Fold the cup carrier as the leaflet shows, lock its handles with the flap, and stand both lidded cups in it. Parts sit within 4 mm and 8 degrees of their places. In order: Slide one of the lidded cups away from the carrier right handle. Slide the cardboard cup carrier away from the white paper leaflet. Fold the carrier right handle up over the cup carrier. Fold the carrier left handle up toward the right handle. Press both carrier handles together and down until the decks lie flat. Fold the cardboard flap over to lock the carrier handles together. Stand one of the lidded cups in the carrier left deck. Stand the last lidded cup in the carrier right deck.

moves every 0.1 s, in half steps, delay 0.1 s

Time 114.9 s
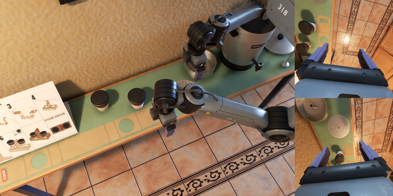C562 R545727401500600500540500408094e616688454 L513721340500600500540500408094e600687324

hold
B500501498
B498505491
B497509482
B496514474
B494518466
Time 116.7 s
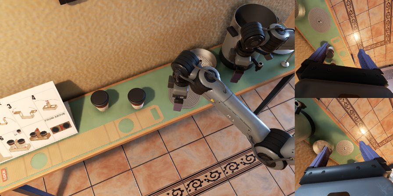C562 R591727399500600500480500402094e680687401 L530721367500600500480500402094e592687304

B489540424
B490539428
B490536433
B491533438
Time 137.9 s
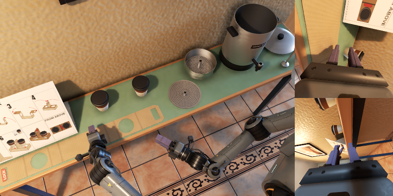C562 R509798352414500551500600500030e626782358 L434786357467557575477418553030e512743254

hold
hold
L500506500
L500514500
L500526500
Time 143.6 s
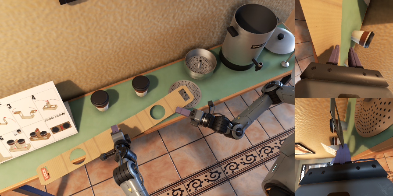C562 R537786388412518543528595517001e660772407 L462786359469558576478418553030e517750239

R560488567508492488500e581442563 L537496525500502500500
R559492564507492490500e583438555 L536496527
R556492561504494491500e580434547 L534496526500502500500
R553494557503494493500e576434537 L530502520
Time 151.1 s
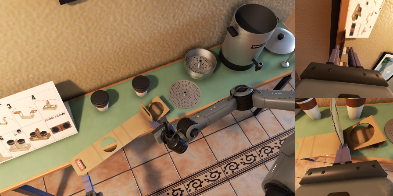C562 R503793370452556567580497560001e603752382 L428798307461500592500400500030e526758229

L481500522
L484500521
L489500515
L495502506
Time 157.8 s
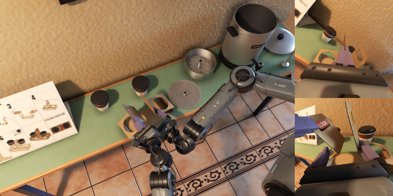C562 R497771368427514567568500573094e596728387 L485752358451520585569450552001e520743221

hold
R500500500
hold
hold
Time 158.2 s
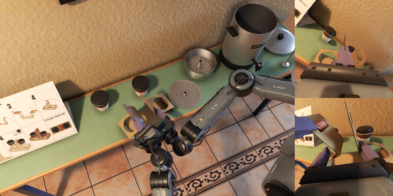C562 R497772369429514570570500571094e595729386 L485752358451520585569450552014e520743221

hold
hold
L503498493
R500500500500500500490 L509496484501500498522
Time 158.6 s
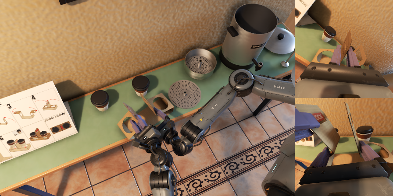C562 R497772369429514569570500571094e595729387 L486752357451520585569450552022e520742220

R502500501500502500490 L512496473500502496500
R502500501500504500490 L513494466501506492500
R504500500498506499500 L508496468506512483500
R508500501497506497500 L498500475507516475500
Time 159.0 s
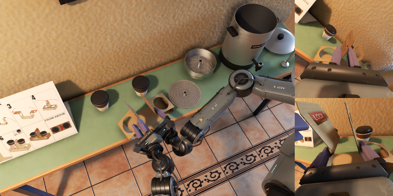C562 R497771369431514571572500569084e595730386 L488751351457522587568444548034e522735213

R511500505497508497460 L493502481508520473500
R510500507497510497460 L494500489509522471500
R509500504496510498460 L498504499508520468500
R510500502496508498460 L501508513508520468500
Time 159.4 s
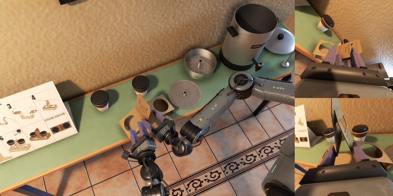C562 R499772370436518575576500565048e596733386 L487751348474524593561429536044e522730209

R510506502497508497490 L501510522509520471500
R509512504499506497490 L502510525509520471500
R507522503498504499495 L502508525509520471500
R506532505 L502508525509520471500
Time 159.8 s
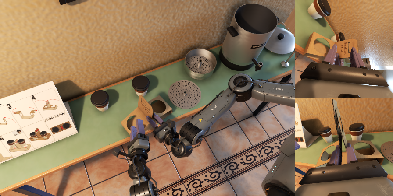C562 R502774370441520578579500561031e597737385 L487754353497521598544413521044e520736216

R508536506500500500481 L502510525509522471500
R509532509 L502510525509522471500
R509526509 L500508524507520470500
R508518506 L500508524507520470500
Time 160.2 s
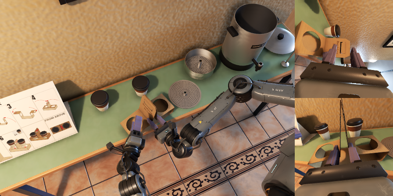C562 R503781372441520578579500561031e598738385 L488756358515515598528405510044e518741223

R505510502 L502508525510520469500
R502504501 L502508525509518471500
L505504528506516476500
L508504535504512482500
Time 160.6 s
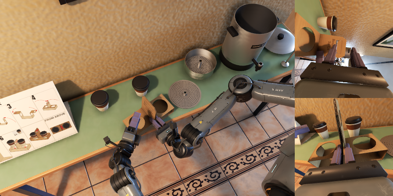C562 R504782372440520578579500561012e598739385 L488757364531504595507400502044e516746234

L511502543502506490500
L514500546
L514502537500500500500
L509500524
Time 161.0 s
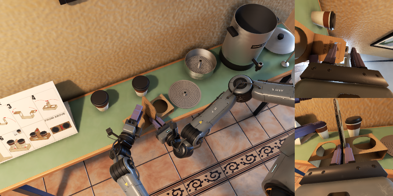C562 R504782372440520578579500561012e598739385 L491758373536500593500400500044e515748244

L504500511
hold
hold
hold
R500500500500500500497
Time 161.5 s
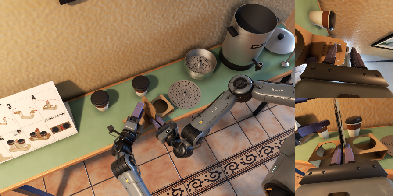C562 R504782372440520578579500561012e598739385 L492758375535500594500400500044e515749247

hold
hold
hold
R500500500500500500497
hold
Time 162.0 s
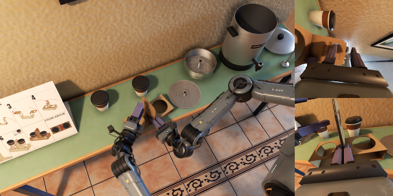C562 R504782372440520578579500561004e598739385 L492758375535500594500400500044e515749247

R500500500500500500497
R503500503 L505500504
R508500506 L507500508
R511500509500500500507 L509500509
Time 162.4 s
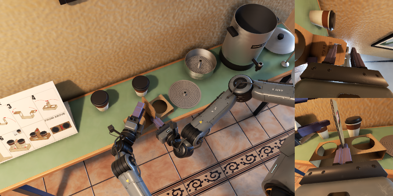C562 R504782373440520578579500561003e598739386 L493758376535500594500400500044e515749247

R509502509 L510500507
hold
R502500501 L502500501
hold
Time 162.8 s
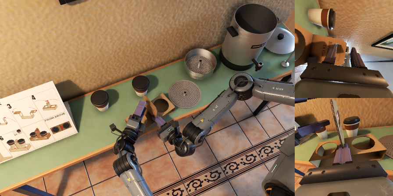C562 R506783374440520578579500561003e599739388 L494758377535500594500400500044e515749247

R500500500
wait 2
R502500501 L504500502
L511500505
R503500503 L518500508
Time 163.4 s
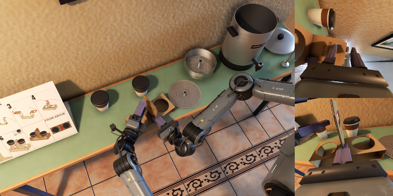C562 R506782374440520578579500561003e599739388 L495758377535500594500400500044e515750247

R505500504 L522500510500498500500
R505500504 L524500511
R505500504 L521500512
L518500513
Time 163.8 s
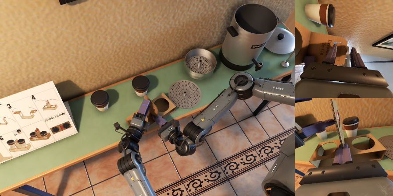C562 R507782375440520578579500561003e600739389 L500758379535500594500400500044e516752247

R500500500 L516500514
L513500510
L510500507
L506502505
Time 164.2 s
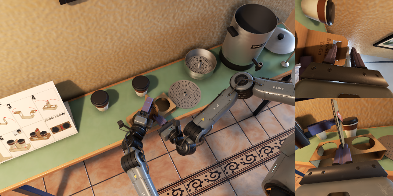C562 R507782375441520578580501560003e600739389 L502757382534500594500400500044e517752248

hold
L504500502
hold
R500500500500500500500
hold
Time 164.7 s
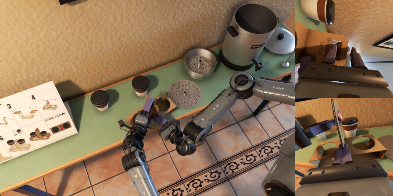C562 R508782375441520578580501560003e600739389 L503758382534500594501400500044e517753248

hold
hold
R500500500500500500500
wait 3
R500500500500500500527
L493500492
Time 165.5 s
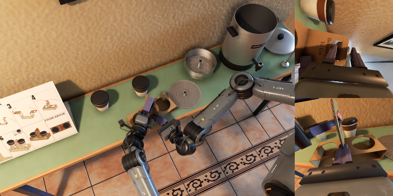C562 R508782375441520579580502559003e600739389 L503758382535500594500400500044e517753248

L484500482500500500540
R498500495501498498500 L470500469498498504540
R501498487502498496500 L463500461497496507540
R512492479 L459500464491494516540
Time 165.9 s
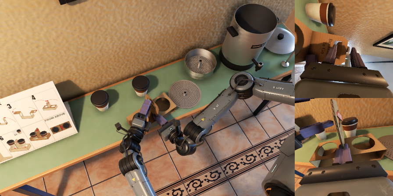C562 R508782374441520578580500560003e600739389 L497758376533502594503400501050e516750244

R523484473499498497540 L460498473487492525540
R533476484499492497540 L459498479482490529530
R541468501497486497540 L458500481481488531500
R549462529497478492540 L460500482483488532500
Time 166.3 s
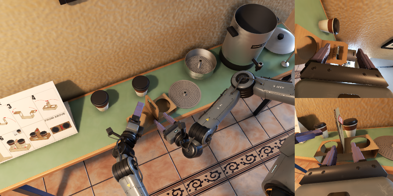C562 R515777371437523574576499565061e604740395 L488757371523520595524404514094e513742239

R552460550496470489533 L460500482482488529500
R542462563496466489500 L459502493482488529500
R522468567494464489500 L462506507481490531500
R497480575494464489500 L460510515481488531500
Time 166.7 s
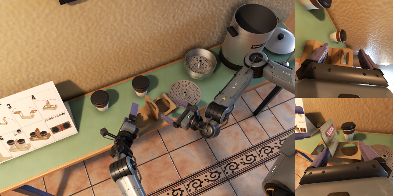C562 R523770381424530558560497580094e617733412 L480758369510534593541413527094e512737237

R474488582494466489500e541346549 L461512522483488532500
R459494585493466486500e541376530 L462514525483488532500
R453498580493464486500 L462514525482488529500
R442502570494464489500 L462514525482488529500
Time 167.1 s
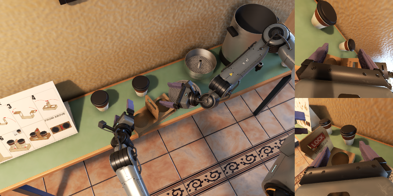C562 R517767399415539534536496593094e627704424 L471761374492547588558430542094e509734243

R432504563494464489500 L461514524481488531500
R430504558494466489500 L461512522481488531500
R437502551495470491500 L463510523483488532500
R458502534496478494500e481504489 L461512522483488532500
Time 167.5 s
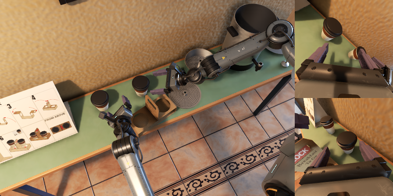C562 R503768413413548510510498599094e630699425 L463764379472554580568452556094e508732252

R477502516497488497500 L463512523482488529500
R490502507 L463512523482488529500
L461510522483488532500
L463508523483488532500
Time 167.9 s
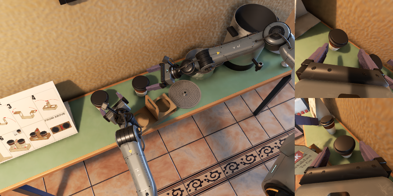C562 R498768416413550502502500600094e627700423 L453767385450554568571480568094e507730264

L466508522485488528500
L473506516488490521500
L482504510492494514500
L494502504497498507500
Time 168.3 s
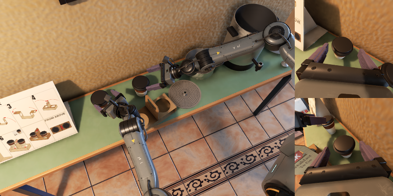C562 R498768416413550502502500600094e627700423 L447768389437551559568499574094e508730272

hold
hold
hold
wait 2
R491508500 L493508506
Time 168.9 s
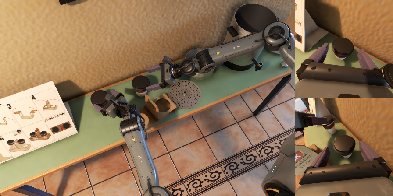C562 R498768416413550502502500600094e627700423 L447768389436550559568500574094e508730272

R480516500 L486518511
R471526500 L478526519
R465532500 L474532523
R465530500 L477530522
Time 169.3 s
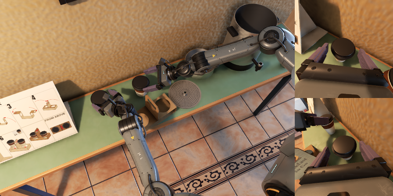C562 R492774416413550502502500600094e621705420 L442773393436550559568499574094e510731279

R470522499 L478522519
R478514499 L483514514
R487510501 L489510510
R493504501
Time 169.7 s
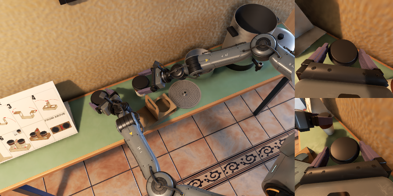C562 R487778416413550502502500600094e616710416 L439777396436550559568499574094e512732285

hold
R500500500
R500500500500500500494 L500500500499500502494
hold
hold
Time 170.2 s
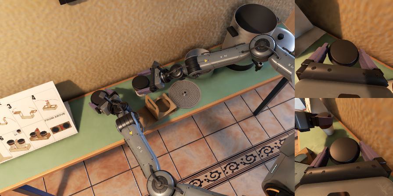C562 R487778416413550502502500600094e616710416 L439778396436550559568500574094e513732285

hold
R500500500500500500494 L500500500501500498494
R500500500500500500494
hold
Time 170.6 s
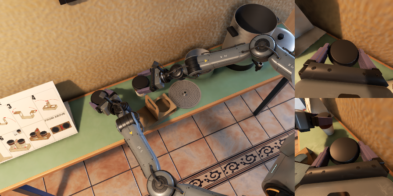C562 R487778416413550502502500600088e616710416 L438777396436550559568500574088e513732285

hold
L500498500500500500500
R500496500 L500492500
R500490500 L500482500
R499478502 L500462500
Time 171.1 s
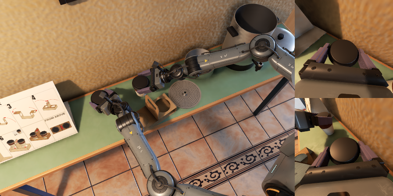C562 R487777416413550502502500600088e616709416 L439776396436550559568500574088e512731285

R499468502 L502448501500502500500
R499458502 L511442494500510500500
R502456501 L524450485500518500500
R513458501500498500500 L537460477500526500500
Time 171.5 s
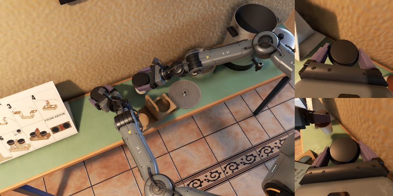C562 R487769416413550502502500600088e617704417 L442765395441550563573500569088e509727279

R524464500500494500500 L547472473500532500500
R536468503500492500500e535464520 L552482473500536500500
R544474500500492500500e540468523 L555488475500536500500
R544480491500490500500 L557494475500536500500
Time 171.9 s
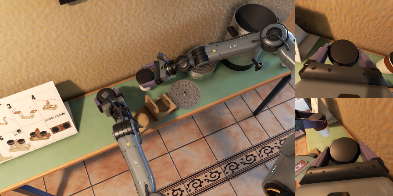C562 R494763416413550499498500600088e623699420 L452760389456550575586500551088e507725267

R540486479500490500500 L560500474500536500500
R535492467500490500500 L560502474500536500500
R532500458500490500500 L560502474500536500500
R530502452500490500500 L560500474502536501500
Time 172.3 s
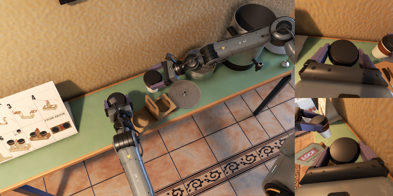C562 R503760410414550492490500600088e631695424 L465760383478550583597500526088e506725256

R530502452500490500500 L560502474502536501500
R530502452500490500500 L561502473500536500500
R530500454500490500500e515488505 L559502472500536500500
R530500454500490500500e512488503 L558502474501536498500
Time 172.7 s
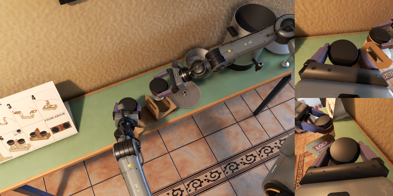C562 R510761398415550485482499598088e636693426 L480761376503550587600501496088e506724246

R529502456500490500500e513498506 L555502475501534498500
R522500466499492502500e509500504 L542500480500526500500
R514500480 L528500486500516500500
R504498491500498500500 L513500495500508500500
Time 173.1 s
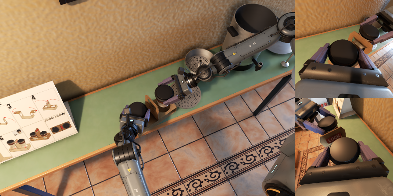C562 R515761391415549480477500597088e638692427 L490761372520550584597500477088e507722243

L503500499
hold
R500500500
R500502500
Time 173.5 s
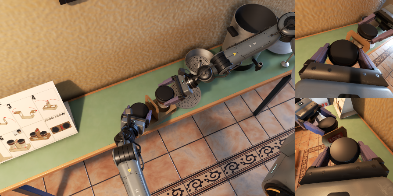C562 R515761390416550480477500597088e638692427 L490761371521550584597500475088e507722243

R498508499 L499508502
R496518498 L499518502
R496532498 L502532501
R495542498 L504542502
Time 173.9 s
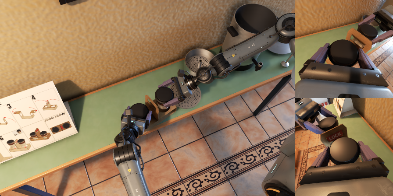C562 R515765390416550480476499597088e637694427 L490764372521550584597500475088e507723244

R496544498 L505544504
R496542498 L503542503
R496534498 L501534503
R498526499 L500526500
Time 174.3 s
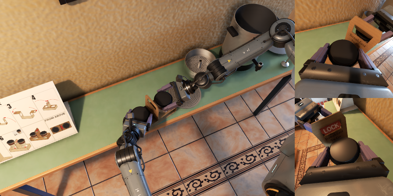C562 R514774389416550480476500597088e634700427 L491774372521550584597500475088e507727245

R497514501e503522503 L500516500
R500506500e508524506 L500508500
R499502502e505510502
Le497494501
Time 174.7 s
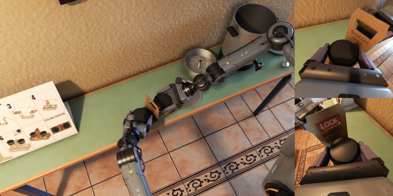C562 R514777389416550480476500597088e634705427 L491777372521550584597500475088e508729245

hold
L499502502
hold
R500498500 L500498500
hold
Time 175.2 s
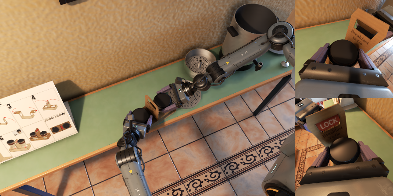C562 R514777389416550480477500597088e634704427 L491777372521550584597500475088e507728245

hold
hold
R500500500500500500510 L500500500500500500510
hold
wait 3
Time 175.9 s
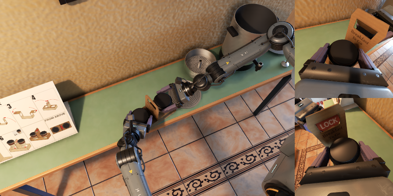C562 R514777389416550480477500597094e634704427 L491777372521550584597500476094e507728245

hold
hold
R505498502 L498498495
R514494504 L497494488
R524484504 L495484478
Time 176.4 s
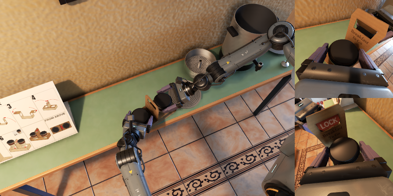C562 R515777390416550480477499597094e635704428 L491776371521550584597500475094e508728244

R533476509 L493476468
R540464509 L490462460
R543450511 L489452456
R545442512 L488444453
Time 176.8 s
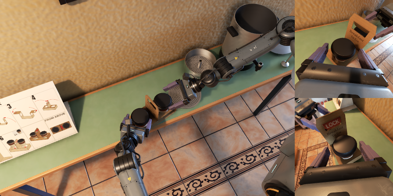C562 R524768392415550480477499597094e645699431 L488768363521550584597500476094e508723236

R547442513e558458509 L488440453
R537452510e546468505 L491452461
R525466507e531484503 L495466473500502500500
R514482504 L495482487
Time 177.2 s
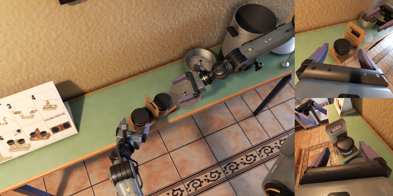C562 R532759394416550480477499597094e654693432 L487758355521550584597500476094e510719230

hold
hold
hold
L500500500
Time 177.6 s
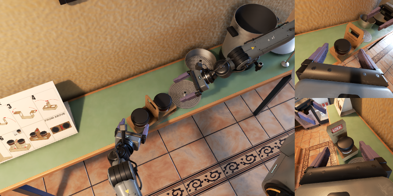C562 R533757394416550480477500597094e656692433 L486757354522550584597500475094e510718229

hold
hold
hold
hold
